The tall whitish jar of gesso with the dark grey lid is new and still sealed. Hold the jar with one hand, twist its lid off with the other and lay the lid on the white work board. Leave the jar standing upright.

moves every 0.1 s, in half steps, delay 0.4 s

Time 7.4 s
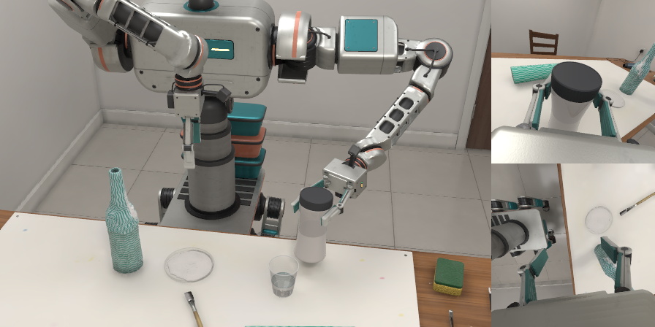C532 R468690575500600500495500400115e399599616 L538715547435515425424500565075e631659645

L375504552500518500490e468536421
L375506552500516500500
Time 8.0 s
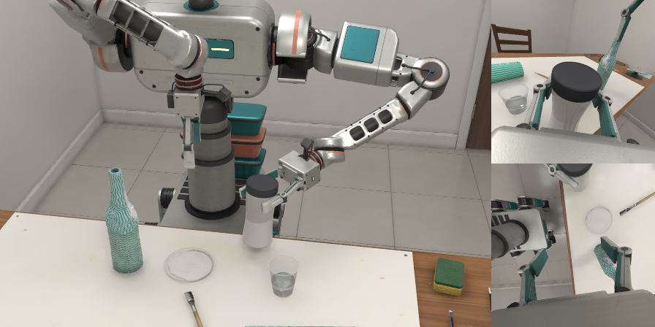C532 R468690575500600500495500400115e399599616 L505715561424514437437500577072e626667631

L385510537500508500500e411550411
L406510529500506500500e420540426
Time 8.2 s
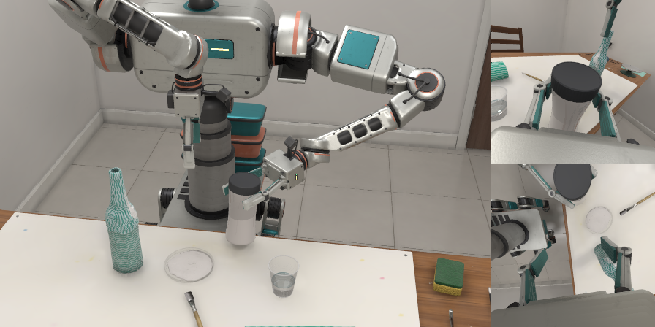C532 R468690575500600500495500400115e399599616 L494716565421514440440500580072e622671623

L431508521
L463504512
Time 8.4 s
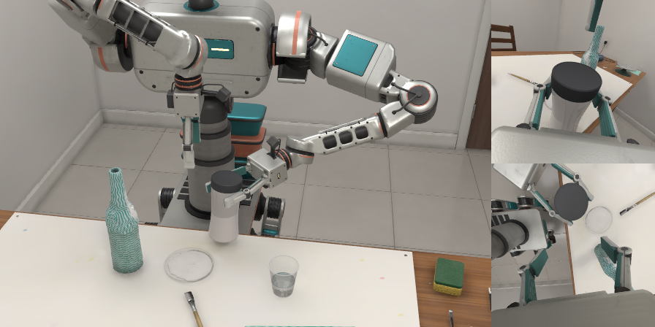C532 R468690575500600500495500400115e399599616 L483717569419514443442500582072e616676614

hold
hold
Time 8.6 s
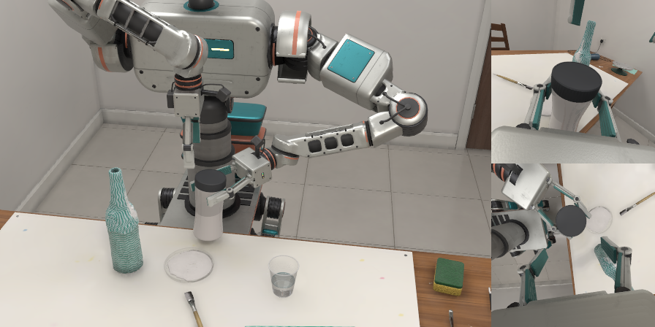C532 R468690575500600500495500400115e399599616 L472718572418514445444500583072e608681606

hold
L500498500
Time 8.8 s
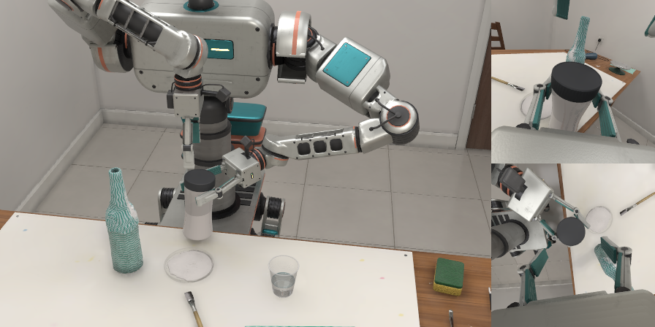C532 R468690575500600500495500400115e399599616 L468719573418515445445500583072e602685601

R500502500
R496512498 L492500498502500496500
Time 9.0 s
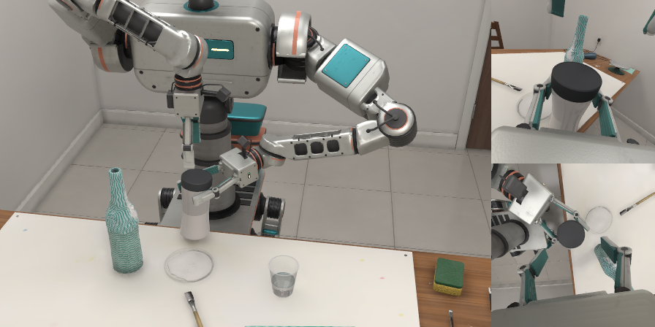C532 R468690575500600500495500400115e399599616 L466719574417515446445500583072e600685599

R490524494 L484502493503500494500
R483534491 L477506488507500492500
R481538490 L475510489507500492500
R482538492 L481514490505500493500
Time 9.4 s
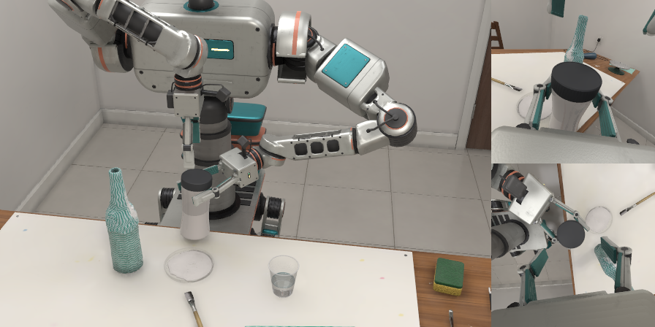C532 R468690575500600500495500400115e399599616 L466719574417515446445500584072e600685599

R484534493 L488518495503502494500
R490524494 L494520497
